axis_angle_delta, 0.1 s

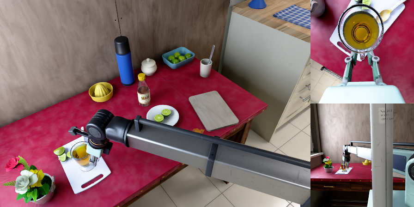R 832 538 70, 26 21 -94, 63 -78 0, 28. Camera 279 596 817, 61 -37 -69, -56 -83 -5

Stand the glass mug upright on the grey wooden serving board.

position: 0.1 0.1 -0.3
